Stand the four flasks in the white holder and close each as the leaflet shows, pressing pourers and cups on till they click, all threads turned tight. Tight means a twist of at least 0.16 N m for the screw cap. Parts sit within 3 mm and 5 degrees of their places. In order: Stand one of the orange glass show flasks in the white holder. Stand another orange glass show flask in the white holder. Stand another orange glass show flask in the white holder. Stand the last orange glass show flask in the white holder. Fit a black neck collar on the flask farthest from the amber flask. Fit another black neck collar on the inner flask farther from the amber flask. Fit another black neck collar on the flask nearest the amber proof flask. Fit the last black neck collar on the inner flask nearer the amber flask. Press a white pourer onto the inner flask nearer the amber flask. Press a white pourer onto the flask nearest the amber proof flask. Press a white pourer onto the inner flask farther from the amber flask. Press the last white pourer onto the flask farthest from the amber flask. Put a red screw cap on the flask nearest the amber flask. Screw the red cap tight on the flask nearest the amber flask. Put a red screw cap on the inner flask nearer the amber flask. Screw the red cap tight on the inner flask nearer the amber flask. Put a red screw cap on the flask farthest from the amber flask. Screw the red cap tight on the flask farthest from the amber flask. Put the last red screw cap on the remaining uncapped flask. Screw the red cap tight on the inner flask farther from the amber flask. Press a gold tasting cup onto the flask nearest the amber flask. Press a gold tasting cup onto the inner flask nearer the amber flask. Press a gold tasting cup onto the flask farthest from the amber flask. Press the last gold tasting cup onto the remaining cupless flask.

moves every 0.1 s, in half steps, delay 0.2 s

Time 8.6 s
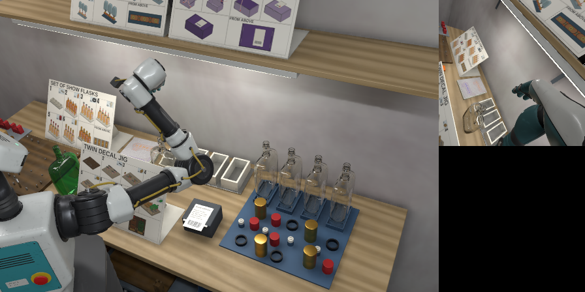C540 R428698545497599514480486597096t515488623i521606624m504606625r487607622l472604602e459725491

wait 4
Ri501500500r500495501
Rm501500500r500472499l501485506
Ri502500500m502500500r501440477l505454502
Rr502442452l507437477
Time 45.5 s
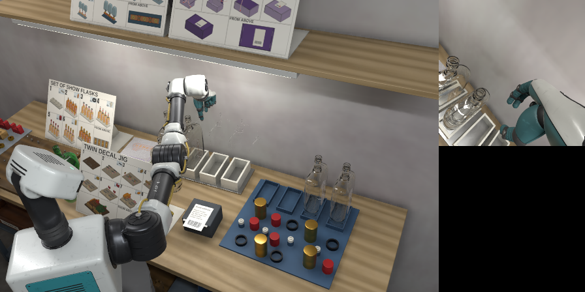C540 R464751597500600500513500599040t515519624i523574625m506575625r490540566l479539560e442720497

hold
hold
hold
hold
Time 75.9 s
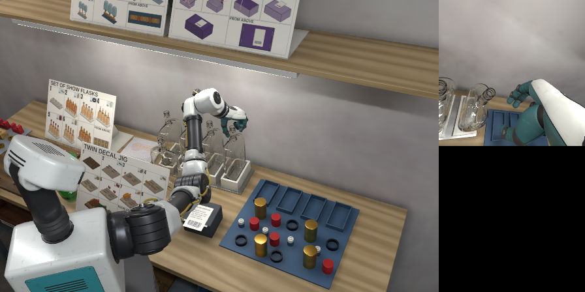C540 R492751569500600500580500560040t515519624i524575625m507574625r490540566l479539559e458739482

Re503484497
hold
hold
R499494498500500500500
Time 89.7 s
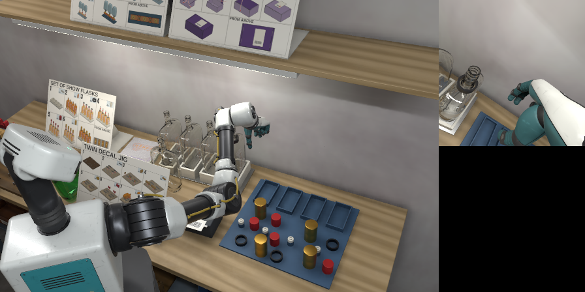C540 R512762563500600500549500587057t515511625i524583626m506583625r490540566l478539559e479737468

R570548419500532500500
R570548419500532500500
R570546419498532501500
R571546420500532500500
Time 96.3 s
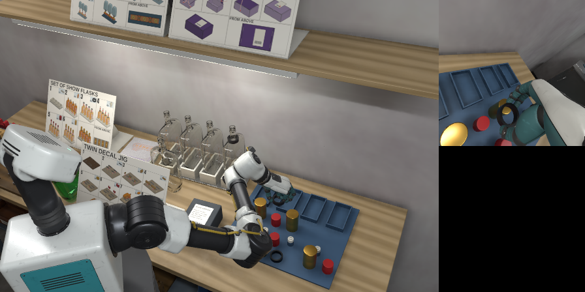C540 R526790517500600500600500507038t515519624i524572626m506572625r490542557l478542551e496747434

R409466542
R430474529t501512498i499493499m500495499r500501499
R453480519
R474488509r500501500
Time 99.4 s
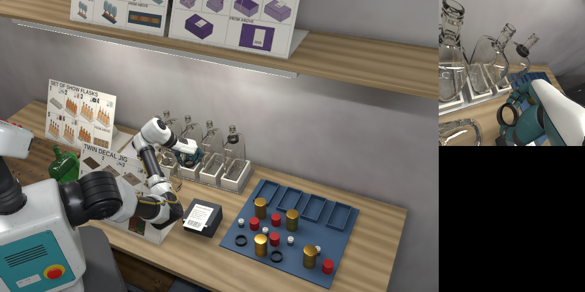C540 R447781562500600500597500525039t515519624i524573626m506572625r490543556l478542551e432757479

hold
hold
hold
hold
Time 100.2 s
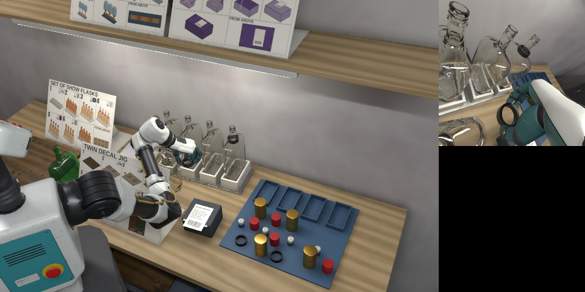C540 R446781563500600500597500526039t515519624i524573626m506572625r490543556l478542551e431757480

R537414562500484500500
R541412562502484499500
R544410562502482499500
R547414560502478499500t501513498i499492498
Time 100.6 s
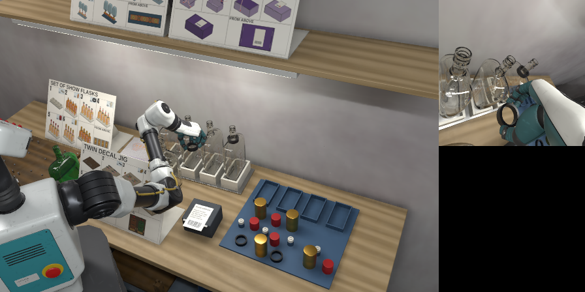C540 R452767574500600499594501534039t515519624i524573626m506572625r490543556l478542551e433748490

R557424557502476499500t501515497i499491498m500494498
R562438554502476499500t501516497i499490498m500493498
R552458541502480499500t501517496
R536476525502486499500
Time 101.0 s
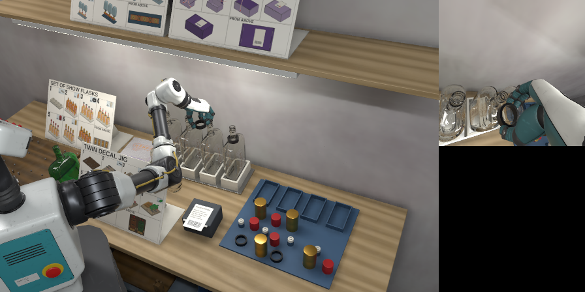C540 R462751587500600499588500547039t515519624i524572625m506572625r490543556l478542551e434735501

R520488514502492499500
R509492507502496499500t501514498i499491499m500494499
Rt501512498i499493498m500496499
Rm500495499
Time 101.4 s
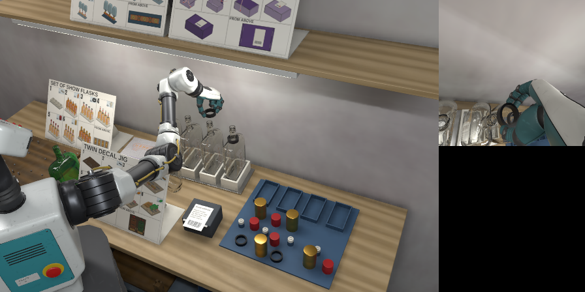C540 R470746593500600499583500556038t515519624i524572625m506572625r490543556l478542551e434727505

Ri499493498
R500496496t502512498
hold
R493506497
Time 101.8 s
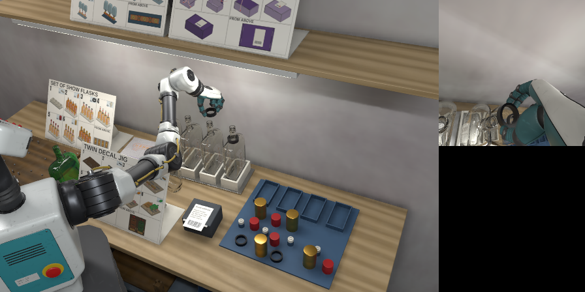C540 R470746594500600500582500557039t515519624i524572625m506572625r490543556l478542551e434726506

R484526500
R481546500
R487560498
R496560498
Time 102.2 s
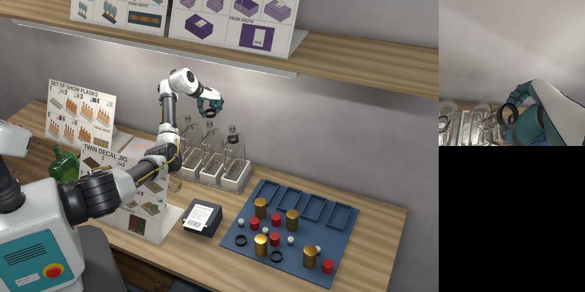C540 R469748594500600500582500557039t515518624i524572625m506572625r490543556l478542551e434728505

R500558496
R500550496
R498544497
R498536497
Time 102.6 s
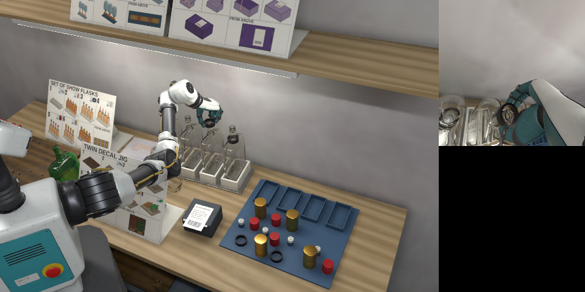C540 R468761595500600500582500557039t515518624i524572625m506572625r490543556l478542551e433732503

R500532496
R500526496
R498522497
R498514497
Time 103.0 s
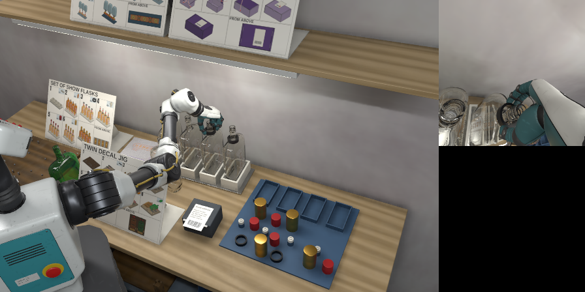C540 R468770594500600500582500557039t515518624i524572625m506572625r490543556l478542551e432735501

hold
hold
Rt501513498
Rt501515498i499492499m500494499
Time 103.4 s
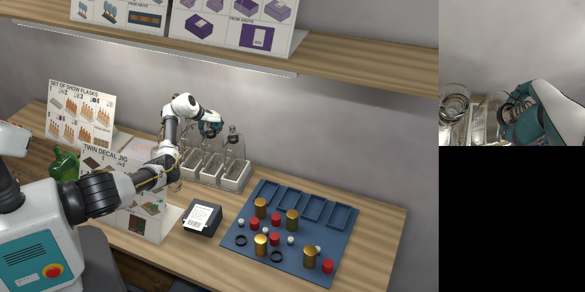C540 R468773594500600500582500557039t515518624i524572625m506572625r490543556l478542551e432736501

Rt501512498i499493499m500495499
Rt500504500i500498500m500498500
Rt500499500i500501500m500501500
Rt500497500i500503500m500503500
Rt500495500i500505500m500505500
Rt500492500i500509500m500510500r500498503l501498502
Rt500495500r500499503l501497503
Rm500505500r500498506l500498505
hold
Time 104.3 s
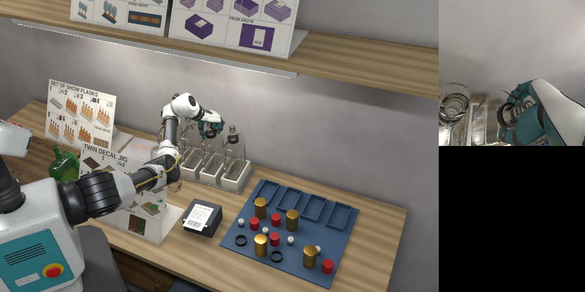C540 R468774595500600500582500557050t515513624i524578625m506578626r490543557l478541552e432736501

Ri499500500l500500503
Rr500500502
Rr500500502l501500502
Rr500500502
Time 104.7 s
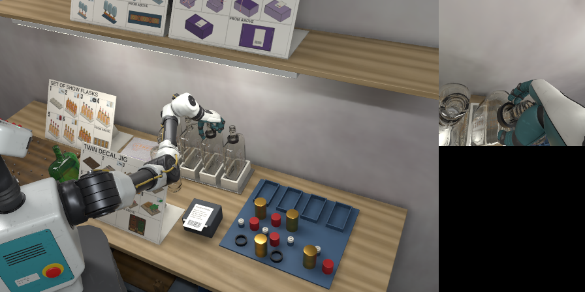C540 R468774594500600500582500557058t515510624i523583625m506583626r490541563l478539557e432736501

Rr500500502l500500502
hold
Rr500499501l500500501
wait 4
R497478495
R497458495
R500436496
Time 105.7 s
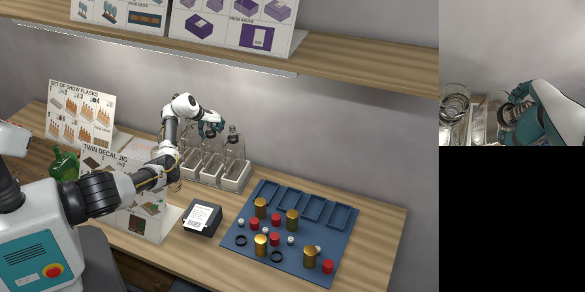C540 R468773594500600500582500557058t515510624i523583625m506583626r490540566l479539560e432736501

R500424496500498500500
R501412495501494502500
R503414493501490502500
R509438488501478502500
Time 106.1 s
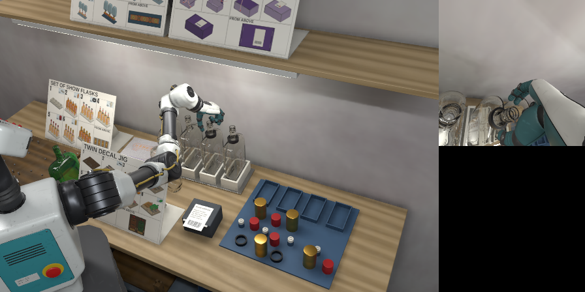C540 R468761594500600500582500557058t515510624i523583625m506583626r490540566l479539560e433734502

R513470483499468503500
R516492479500462500500
R512498481500460500500
R509502480500460500500
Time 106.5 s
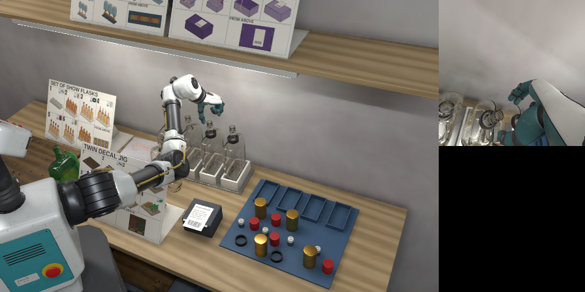C540 R471751592499600500569500573058t515510624i523583625m506583626r490540566l479539560e443731498

R510502482502460499500
R510504482502460499500
R510504482502460499500
R511506479500460500500
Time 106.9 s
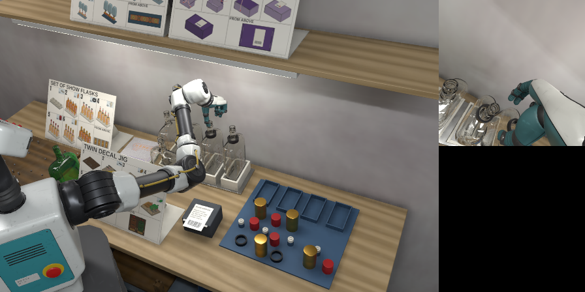C540 R473753589500600500549500587058t515510624i523583625m506583626r490540566l479539560e453731492

R512506477501460502500
R512506477501460502500
R512506477500460500500
R511508475498460501500
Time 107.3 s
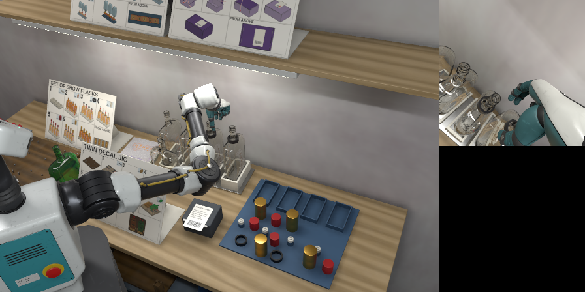C540 R475755586500600501523499597058t515510624i523583625m506583626r490540566l479539560e465725483

R510510473497460502500
R509512472497460502500
R509514469498460501500
R510514466499462503500
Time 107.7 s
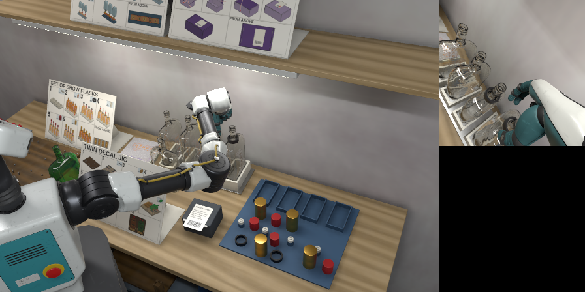C540 R478758580500600499491501600058t515510624i523583625m506583626r490540566l479539560e475713476

R511514463499462503500
R510516462500460500500
R509518460502460499500
R509522457502460499500
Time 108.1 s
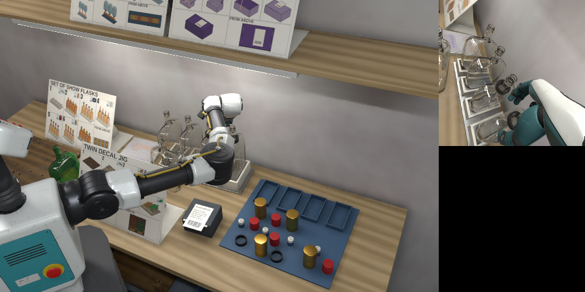C540 R481762574500600498464502593058t515510624i523583625m506583626r490540566l479539560e479703474

R511524452501460502500
R508526447501460502500
R507526442500460500500
R507528438500460500500
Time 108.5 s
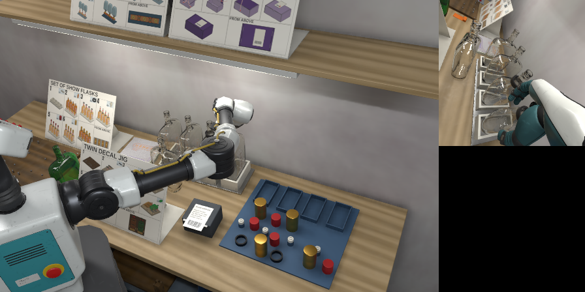C540 R483766567500600499443501582058t515510624i523583625m506583626r490540566l479539560e479699473

R505532434500460500500
R506534431500460500500
R505534430500460500500
R503536426501458502500
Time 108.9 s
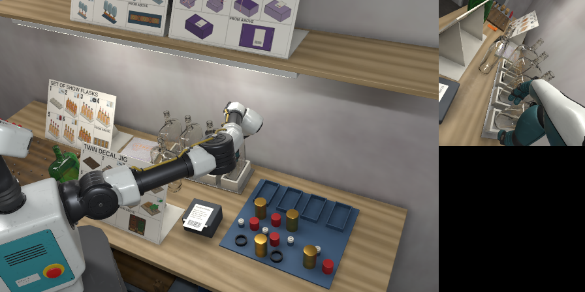C540 R485774556500600500423500564058t515510624i523583625m506583626r490540566l479539560e480695473

R503534424500460500500
R504536421500460500500
R504536421499460498500
R505540418498460501500
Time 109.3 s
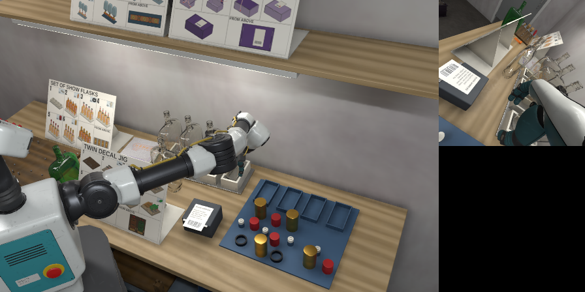C540 R487782543500600500408500540058t515510624i523583625m506583626r490540566l479539560e480695473

R505538418497460499500
R506538415499460498500
R504538416499460498500
R503536415500460500500
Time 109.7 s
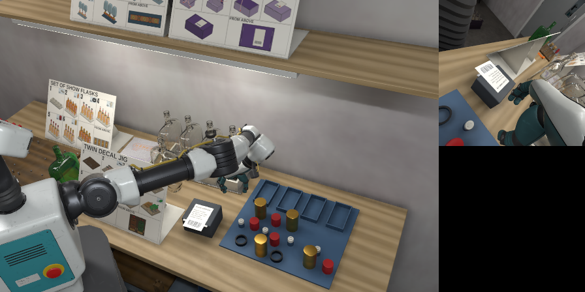C540 R490792525500600500400500509058t515510624i523583625m506583626r490540566l479539560e480697472

R503538415498460501500
R504536416500460500500
R502532422500464500500
R502520441499472498500
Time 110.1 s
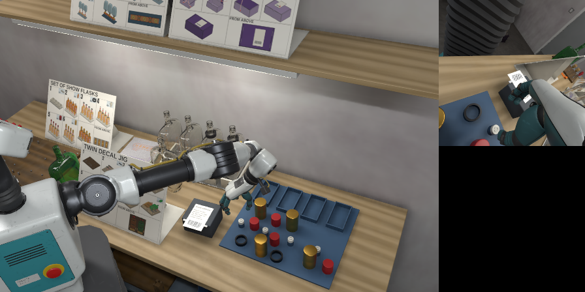C540 R491800511500600500401500485058t515510624i523583625m506583626r490540566l479539560e481698470

R498512462499482498500
R495502480
hold
hold
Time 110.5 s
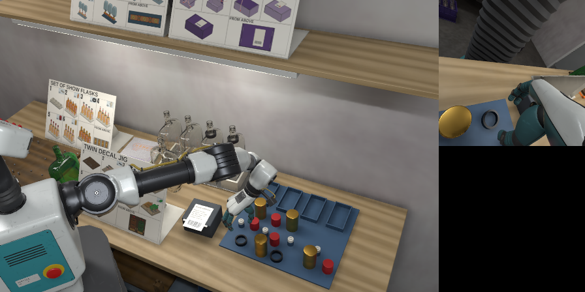C540 R492806501500600500405500468058t515510624i523583625m506583626r490540566l479539560e482699469

R496492498
R496492498500500500500
hold
hold
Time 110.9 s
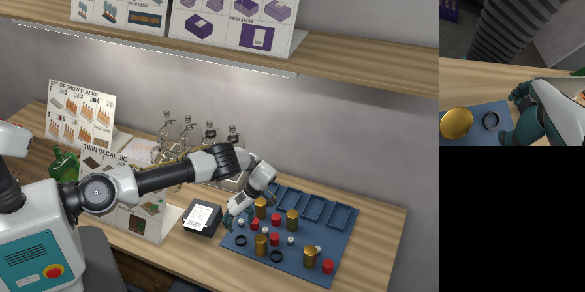C540 R492806500500600500405500467058t515510624i523583625m506583626r490540566l479539560e481699469

R496494493500498500500
R496496493
R496496493
hold
hold
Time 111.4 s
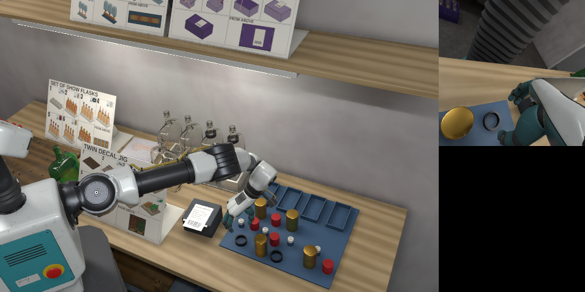C540 R493806500500600500406500466058t515510624i523583625m506583626r490540566l479539560e482700469

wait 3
R493490497
R492490498
hold
hold
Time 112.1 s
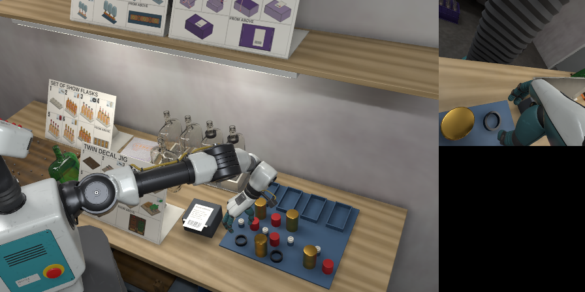C540 R492806500500600500406500466058t515510624i523583625m506583626r490540566l479539560e481699469

hold
R497506495
R497524495
R495546496
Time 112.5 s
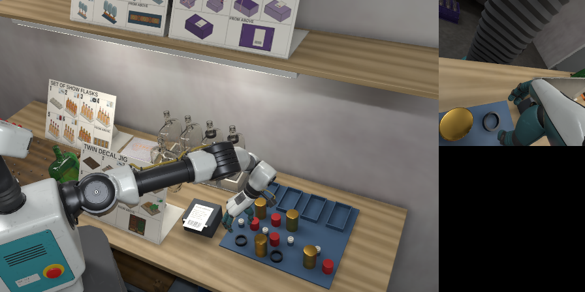C540 R492806500500600500406500466058t515510624i523583625m506583626r490540566l479539560e481699469

R495562496
R493566497
R495558499
R496542500
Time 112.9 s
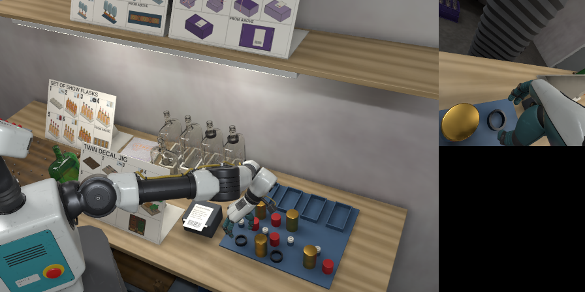C540 R492815499499600500406500467057t515510624i523583625m506583626r490540566l479539560e481715460

R495528499
R495512499
hold
hold
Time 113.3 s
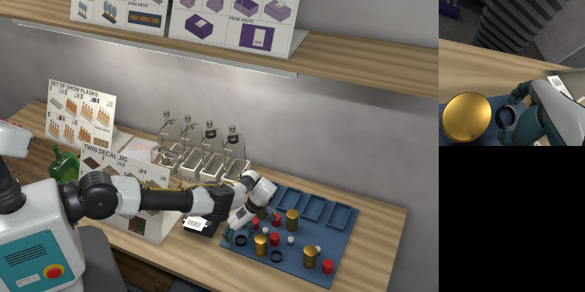C540 R492825500499600500406499467057t515510624i523583625m506583626r490540566l479539560e475730460

hold
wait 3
R497496499
hold
hold
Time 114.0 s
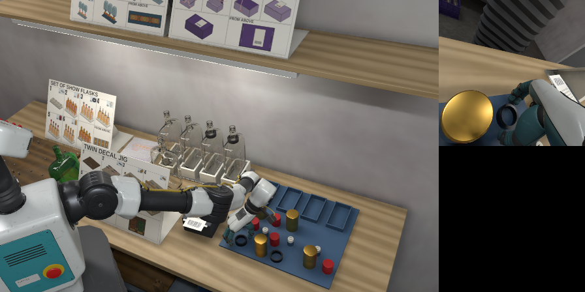C540 R492826500500600500406500467057t515510624i523583625m506583626r490540566l479539560e475730460

hold
Rt500505500i500495500m500495500
R496496500
Rt500505500i500495500m500495500
R495496499t500504500i500495500m500494500
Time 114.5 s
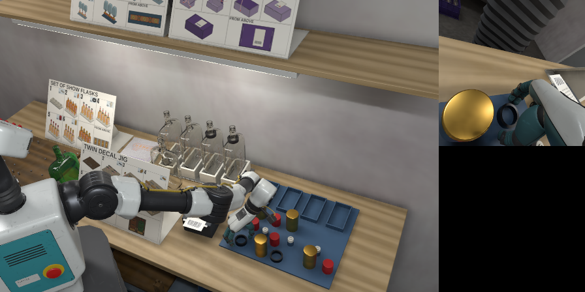C540 R492826500500600500406500467056t515511624i523582625m506582626r490540566l479539560e474731461

R496496498t500504500i500495500m500494500
R496496498t500504500i500495500m500494500
Rt500499500i500495500m500494500
R496492498t500503500i500499500m500498499
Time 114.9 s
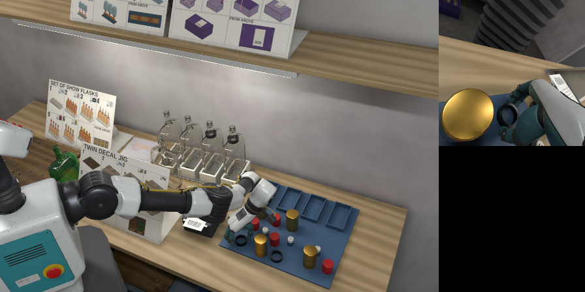C540 R492826500500600500406500467042t515517624i523574625m506574626r490540566l479539560e474731461

R499476498t501511498i500497499m500496498r500501498l500500498
R497456502t501519497i500495499m500495498r500500497l501500497
R487436517500506500500t501519497i499493499m500493498r500500497
R473426537500514500500t501518497i499491499m500491498r500500497l501501497
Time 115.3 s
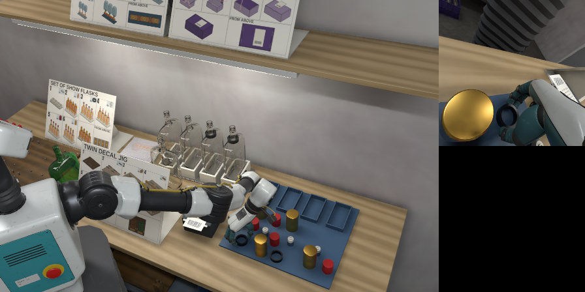C540 R492825500500600500406500467041t515517624i524573625m506572625r490540565l478539559e475730461

R461426563500522500500i499490498m499490497r500500497
R452432580500528500500r500500497l501501498
R449440591500532500500r500500497l500500498
R447442592500534500500
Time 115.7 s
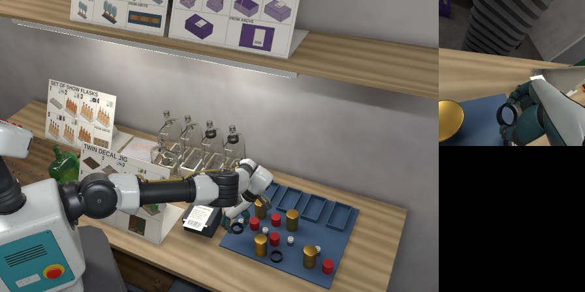C540 R488812507500600500403500475038t515519624i524573626m506572625r490540561l479540555e481715462

R447444592501534502500r500501497l500500498
R446444590501534502500
R446444590500536500500
R445444588502536499500r499501499l500501499
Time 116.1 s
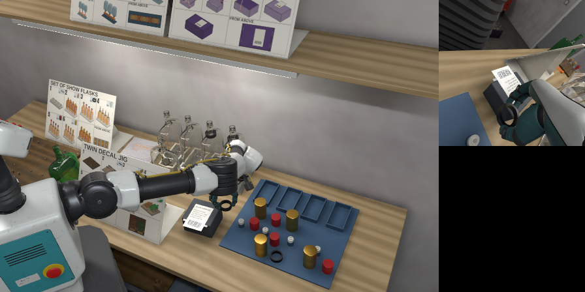C540 R477800528500600499400500500038t515519624i524572625m506572625r491541558l479540553e480710468

R445444588502538499500
R445444588502538499500
R445444588500540500500r500502499l500501499
R446444586501540502500
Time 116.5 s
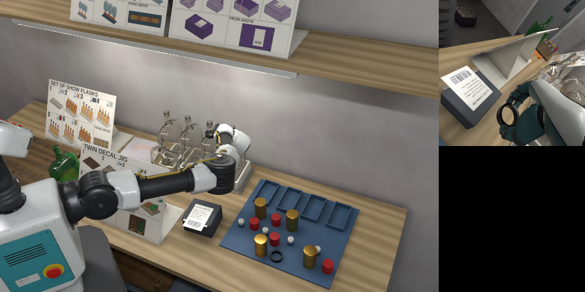C540 R468791544500600499402500522038t515519624i524572625m506572625r490541557l479541552e479711470

R447444583501540502500
R448446580502538499500
R447446578502540499500
R449448575502540499500
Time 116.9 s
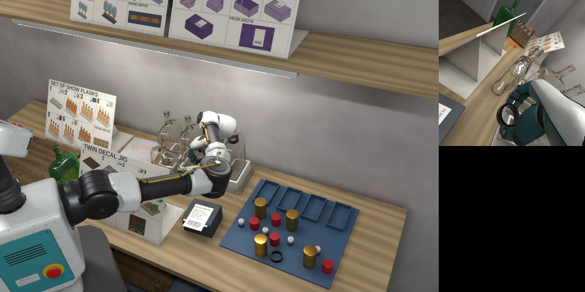C540 R458780561499600499412500548038t515519624i524572625m506572625r490543556l478542551e474719474

R450448572502540499500
R451450571502540499500
R453452570501540497500
R455452569499540498500
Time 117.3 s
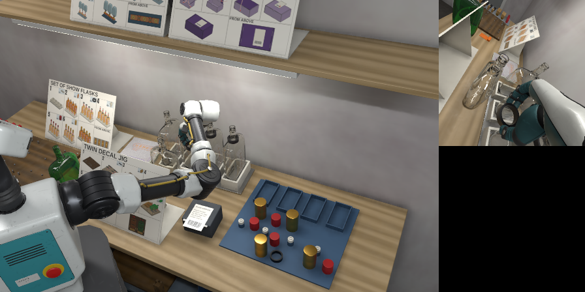C540 R448770577499600500429500570038t515519624i524572625m506572625r490543556l478542551e463728483

R455454566500538500500
R459456564500538500500
R461458560499540498500
R462458562499540498500
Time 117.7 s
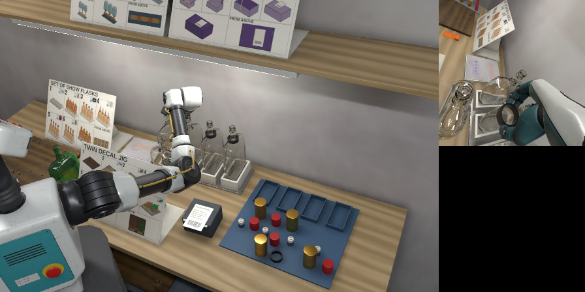C540 R438759594499600500453500588038t515519624i524572625m506572625r490543556l478542551e442733498

R464460561499540498500
R466462560499538498500
R466464557501538497500i498490498m501491498
R470468551501536497500
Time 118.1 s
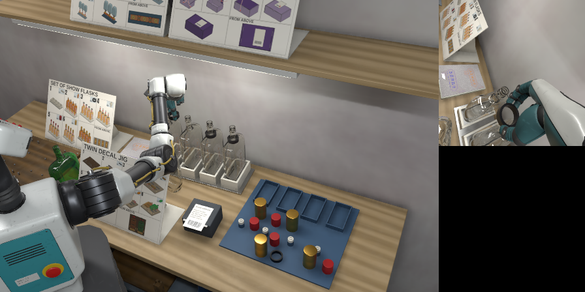C540 R430751607499600499479501598038t515519624i524572625m506572625r490543556l478542551e424725510

R478478537501528497500
R485486523501518497500
R492494510502510496500
R495494503
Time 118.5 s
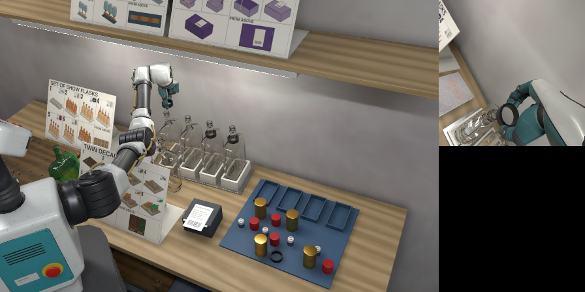C540 R425746616499600499500501600038t515519624i523572625m507572626r490543556l478542551e414715515

R496496498502502499500
hold
hold
hold
